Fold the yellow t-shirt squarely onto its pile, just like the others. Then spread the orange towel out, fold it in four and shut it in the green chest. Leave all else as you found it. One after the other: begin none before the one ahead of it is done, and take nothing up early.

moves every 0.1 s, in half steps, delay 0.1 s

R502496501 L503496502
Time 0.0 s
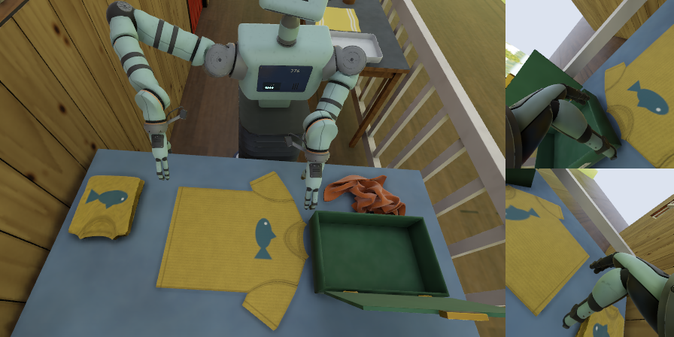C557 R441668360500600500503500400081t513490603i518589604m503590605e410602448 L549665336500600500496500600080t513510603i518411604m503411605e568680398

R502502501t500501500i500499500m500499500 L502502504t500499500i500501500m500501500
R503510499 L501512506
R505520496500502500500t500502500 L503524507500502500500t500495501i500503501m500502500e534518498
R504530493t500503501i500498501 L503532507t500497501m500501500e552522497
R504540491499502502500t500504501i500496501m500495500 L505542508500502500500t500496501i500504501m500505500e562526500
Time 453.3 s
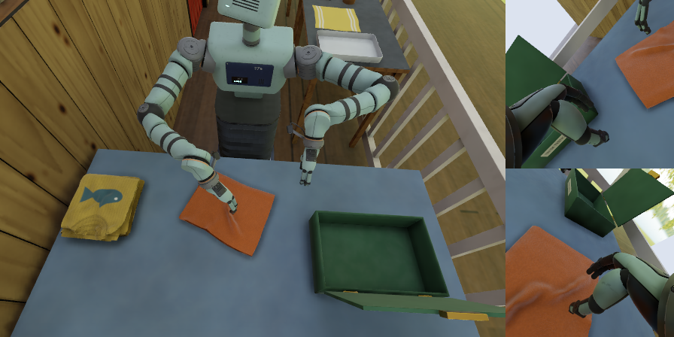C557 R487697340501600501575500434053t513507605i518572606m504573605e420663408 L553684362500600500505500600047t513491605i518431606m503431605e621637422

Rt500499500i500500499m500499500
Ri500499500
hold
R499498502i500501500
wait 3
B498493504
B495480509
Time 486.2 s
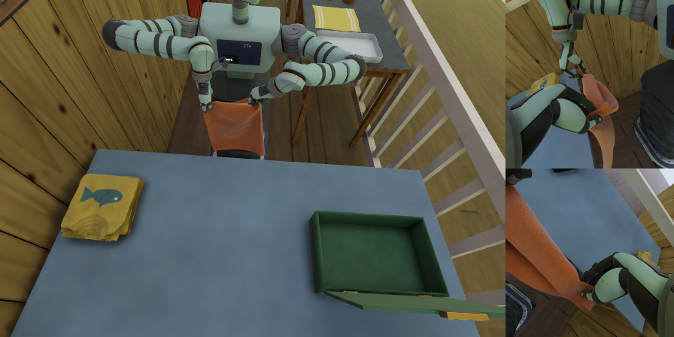C557 R469669427502593537495537407004t507531604i520545605m503550605e397619454 L515660425502593537599494511001t517465603i519450605m503453604e598635445

R498518477 L497518475
R500520474 L498520470
R500520471 L499522468
R500520471 L497522467497500501500
R500520471497500501500 L497520467
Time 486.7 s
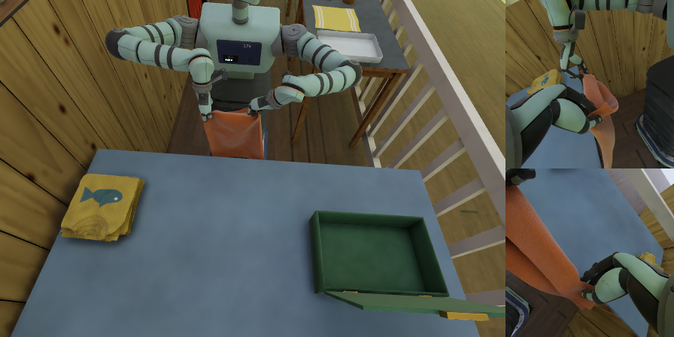C557 R469675420502593537495537407004t507531604i520545605m503550605e398625451 L514666417502593537599494511001t517465603i519450605m503453604e595639443

R498520470496500500500 L497518467496500500500
R498516470 L497518467m501505498
R498516470497500501500 L498518466
R499516468496500500500 L498518466497500501500
R499514468496500500500 L498518466494500501500
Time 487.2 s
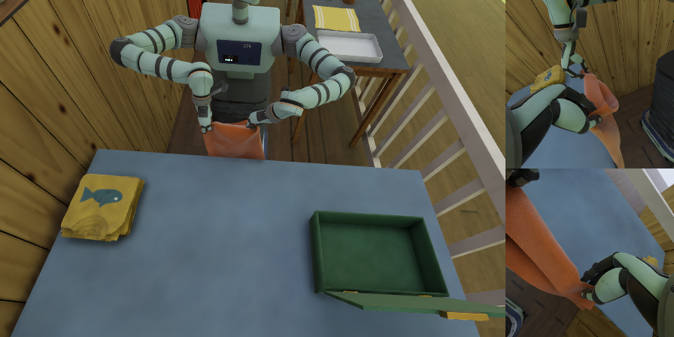C557 R468680412502593536495536407004t507531604i520545605m503550605e400631448 L513672408502593535599494511001t517465603i519450605m503453604e590643439

R498514470494500501500 L498516466493500500500
R498514470494500501500 L498516466e474504488
R498512470493500500500 L498516466493500500500
R498512470491500499500 L497514465491500499500
R497510467491500499500 L497512465491500499500
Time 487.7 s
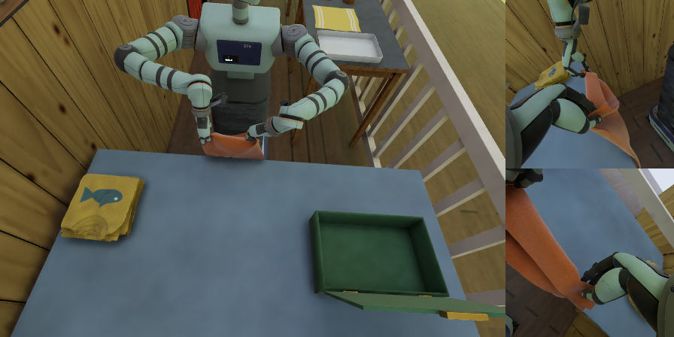C557 R468686401501595531495531405004t507531604i520545605m503550605e402635446 L513678396501595531599495511001t517465603i519450605m504453604e584645437

R497508467493502500500 L498510466490500501500
R497506467492500502500 L498510463490500501500
R498506466490500501500t508524490m501490496 L498508463490500501500
R498506466488500500500 L498506463488500500500
R497504467487500501500 L498504463487500501500
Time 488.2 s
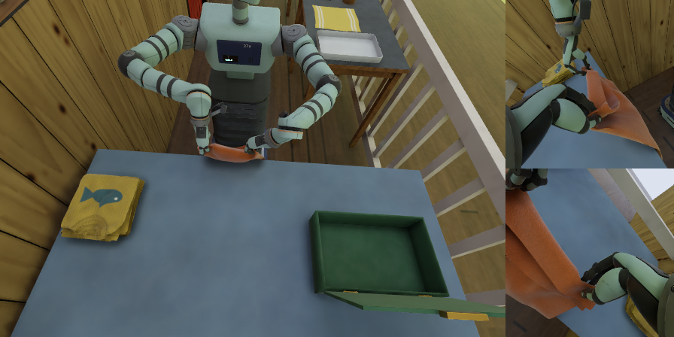C557 R467689391501597524495524403004t507532604i520545605m503550605e404639444 L512682385501597523599496511001t517465603i519450605m504453604e577648434

R498502466486500500500 L498504463487498501500
R498500466486500500500 L498504466486498500500t499481491i498516493
R498500470487500501500 L499502468486500500500
R499500476488500500500 L498500473488500500500
R499498483490500501500 L497498482491500499500m500506497
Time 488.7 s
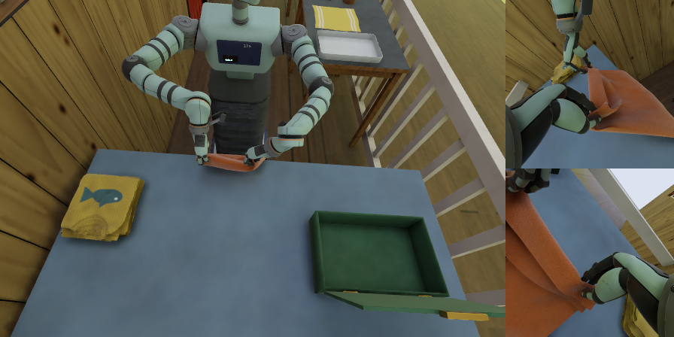C557 R467690381500599513495513401003t507532604i520546605m504551606e406643443 L512684374500599512599498512001t517465603i519450605m504453604e570649432

R498496489493500500500 L500498488493500500500
R500496496 L500496496
hold
hold
hold
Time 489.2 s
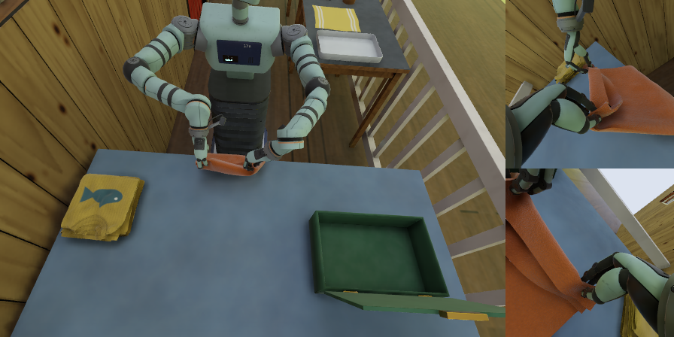C557 R467691377501600508495508400003t507532604i520546605m504551606e407644442 L511684370500600507599499512001t517465603i519450605m503453604e568649432

hold
hold
hold
L501496506
hold
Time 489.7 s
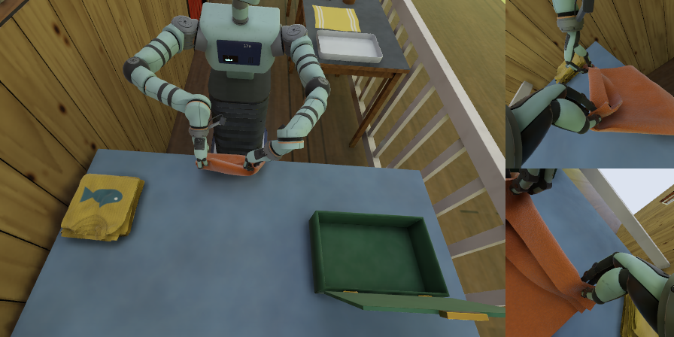C557 R467691377501600508495508400003t507532604i520546605m504551606e407644442 L511684370500600507599499512001t517465603i519450605m503453604e568649432

hold
hold
hold
B507500500
B520500500
B530500500
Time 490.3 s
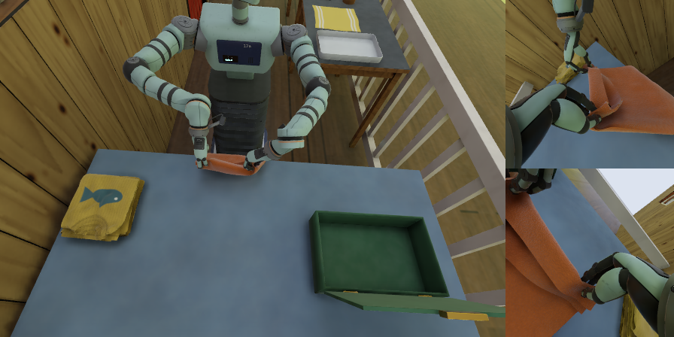C557 R467690377501600507495507400003t507532604i520546605m504551606e407644441 L511683369500600507599499512001t517465603i519450605m503453604e568649431

B531500500
L500502496 B524500500
hold
hold
hold
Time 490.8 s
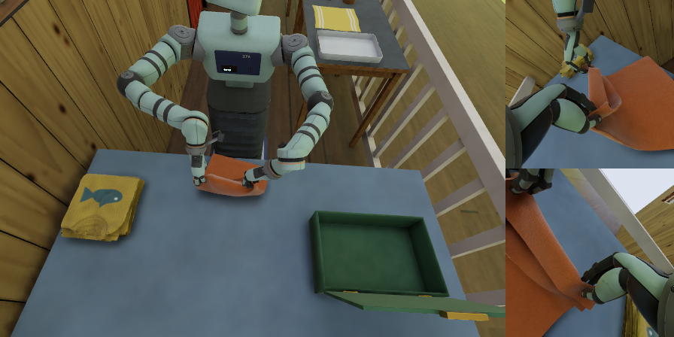C557 R466692362501600508495508400003t507532604i520546605m504551606e406644429 L511686355500600508599499512001t517465603i519450605m503453604e568649418

hold
hold
hold
hold
hold
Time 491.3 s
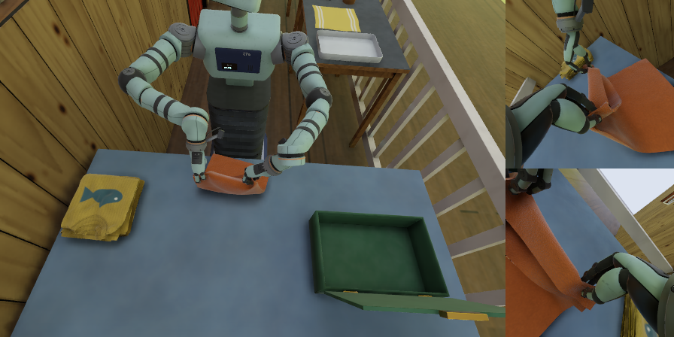C557 R466691363501600508495508400003t507532604i520546605m504551606e406644429 L511685356500600508599499512001t517465603i519450605m503453604e567649418

hold
hold
hold
hold
hold
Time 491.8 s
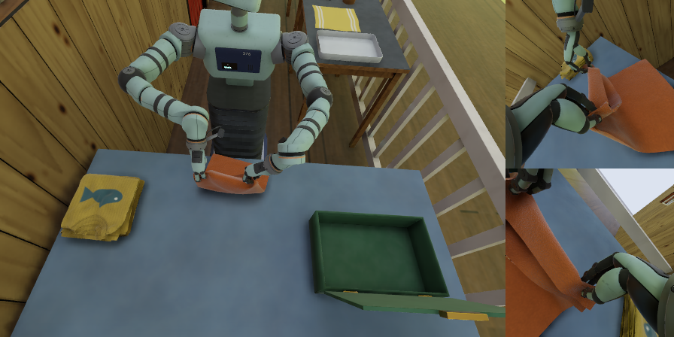C557 R466691364501600508495508400003t507532604i520546605m504551606e406644429 L511684357500600507599499512001t517465603i519450605m503453604e567649418

hold
hold
R501498506498504499500 L501498506498502499500
R501502506497506501500 L502502508497504501500
R500506507497510501500 L503508509497508501500
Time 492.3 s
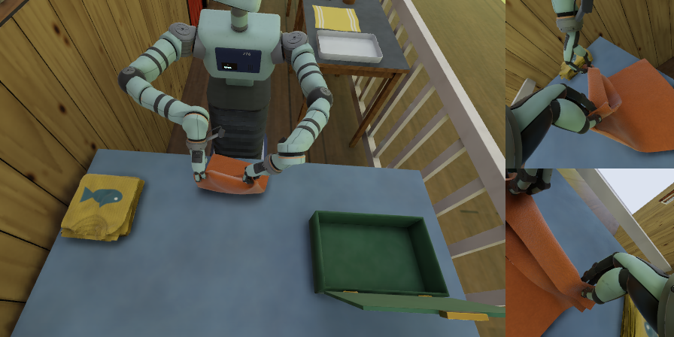C557 R466691364501600507493507400003t507532604i520546605m504551606e406644429 L511685357501600507599499511001t517465603i519450605m503453604e568649418

R502508508496514500500 L505510510496510500500
R504510512494518501500 L504512512494512501500
R503512514493520503500 L505514515494514501500
R505512515494518501500 L507518519494516501500
R504514517494516501500 L507518519494514501500
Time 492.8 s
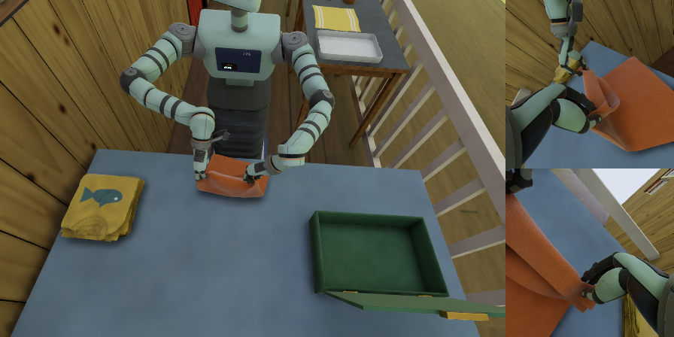C557 R467695367500600502478502402003t506533603i520546605m504551606e407644429 L512689360501600502600499500001t517465603i519450605m503453604e570652419

R504514517496510502500 L507518519497512501500
R505512518499504502500 L506516520499512502500
R504512519500502500500 L506516520500510500500
R504512519 L506514520500510500500
R503510518 L508514522500510500500
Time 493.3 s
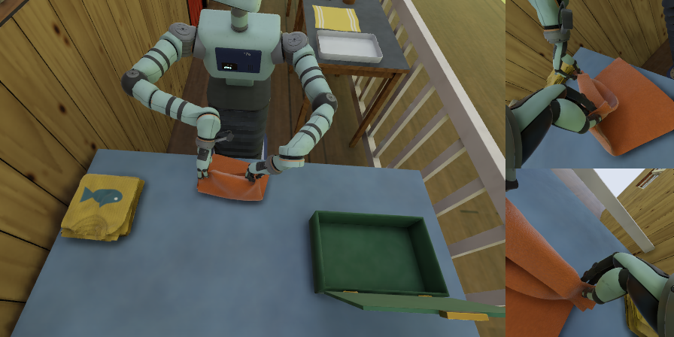C557 R468699371500600500472500404003t506533603i520546605m504551606e408645428 L514695364500600500599500488000t518465603i519450605m503453604e574656420

R504510519 L508514522500508500500
R504510519 L508514522500506500500
R503510521 L508514522500506500500
R505508522 L506512523500506500500
R506506520 L506512523500506500500
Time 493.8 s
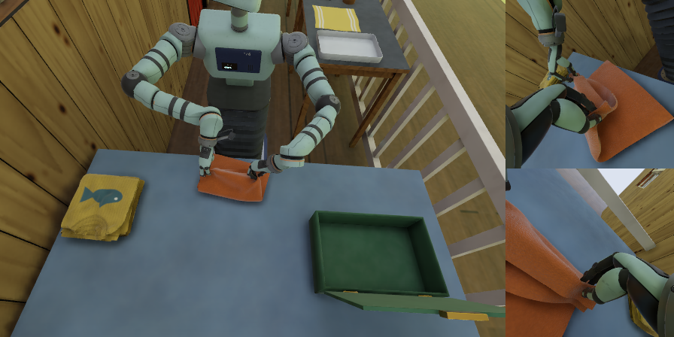C557 R469703376500600500472500404003t506533603i520546605m504551606e408647428 L516699369500600500598500481000t518465603i519450605m503453604e579660422

R504504519 L506508520
R504502517 L505506518501502498500
R501502513 L503504514
R501500510 L502502511500502500500
hold
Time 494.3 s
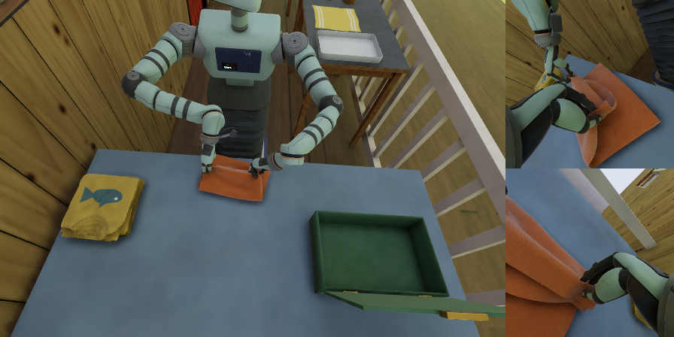C557 R470705379500600500472500404003t506533603i520546605m504551606e408648428 L517702374500600500598500479000t518465603i519450605m503453604e583662424

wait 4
R499498502 L499498502
hold
hold
hold
R501496506 L501496503
R502496508 L501496506500502500500
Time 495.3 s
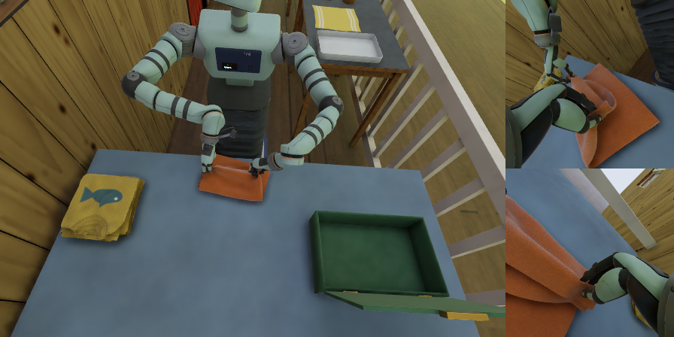C557 R471705380500600500472500404003t506533603i520546605m504551606e408648428 L517703374500600500598500478000t518465603i519450605m503453604e583662424

R501498513 L503496509
R504498517 L504498512500502500500
R505496518 L506498513500504500500
R506496520 L506498513500504500500
R506498523 L505498515500504500500
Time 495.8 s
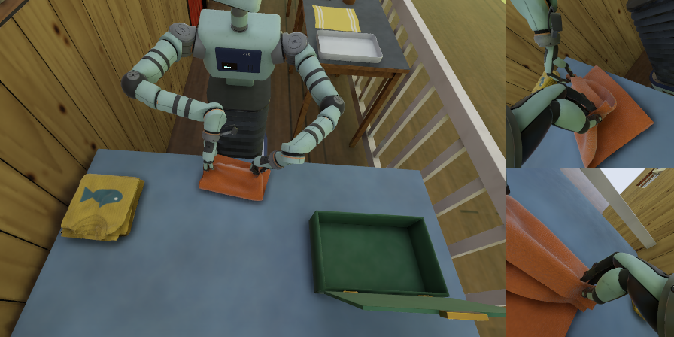C557 R472705383500600500472500404003t506533603i520546605m504551606e408647428 L518703376500600500597500476000t518465603i519450605m503453604e584662425

R506498523 L505498518500506500500
R508500522 L506500516
R508500522 L506502516500504500500
R505502522 L506506516
R504506519 L506508516
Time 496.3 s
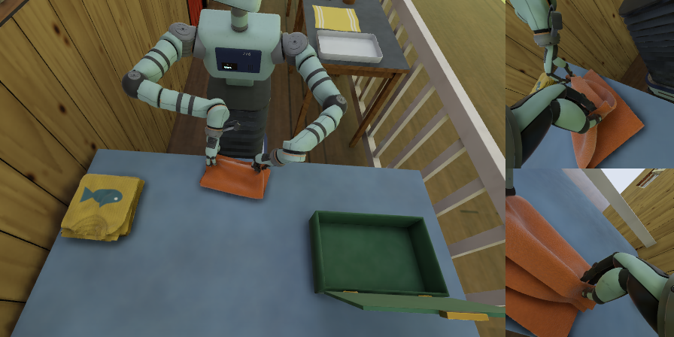C557 R474705389500600500472500404003t506533603i520546605m504551606e409647428 L520704380500600500596500472000t518465603i519450605m503453604e587663426

R504512517 L504512512
R502514511 L503516509
R502512508 L502516508
R500510507 L501512506
R500508504 L500508504
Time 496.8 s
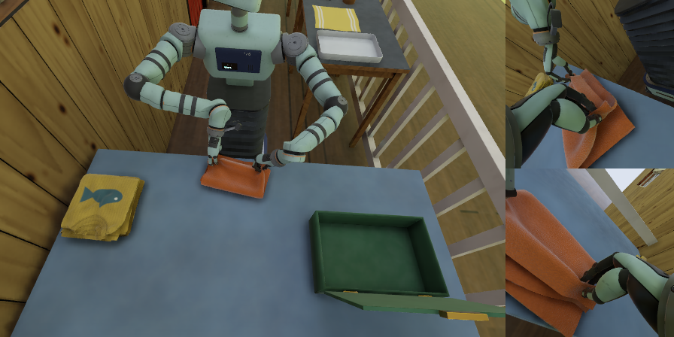C557 R475709392500600500472500404003t506533603i520546605m504551606e409649428 L521708382500600500596500472000t518465603i519450605m503453604e590666428

R498504503 L501504503
R498500503 L501500503
hold
hold
R501502503498500499500 L500504500
R501506503t508519493i497489495m500490496 L501508498t497485493i498514495m500504498
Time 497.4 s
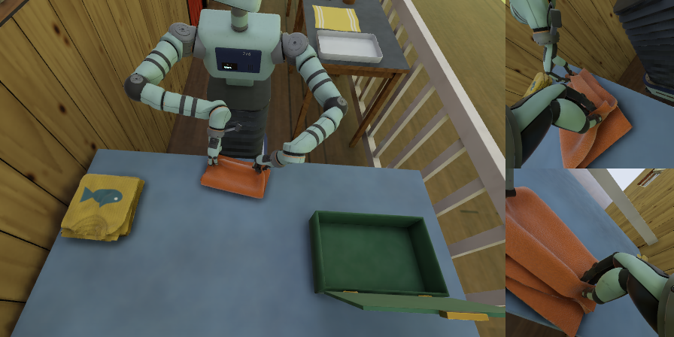C557 R475711392500600500472500404003t506533603i520546605m504551606e409650428 L521710382500600500596500472000t518465603i519450605m503453604e590667429

R500504504t507508498i497496498m500494498 L503504499t496495498i498507498m500501500
R500500504t507498501i498502500m499498499 L502500501t495506501i499500500m500496501
R500498507t507492501i499508500m499504499 L504498500t495511501i499495500m500493501
R502498511t508491501i499508500 L507498500t495512501m500492500
R502498508t506493500i499507500m500505499 Li500495500m500495500
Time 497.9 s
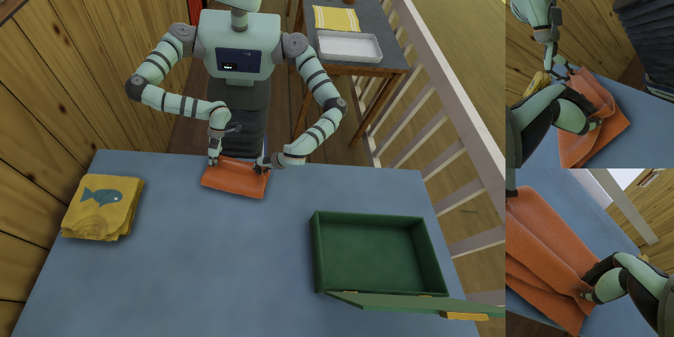C557 R475712393500600500472500404010t510528605i518550605m503551606e409651428 L522711382500600500596500472007t514470604i518449605m503450605e589668429

Rt502497500i499503500m500501500 Lt499503500i500498500m500498500
R500498507t499496500i500505500m500505500 L504496500t500505500i500494500m500495500
R502496511t498495500i500505500m500506500 L507496500t501505500i500494500m500494500
R502496508 L506498502
Rt499499500i500501500m500501500 L503498502t500502500i500499500m500499500
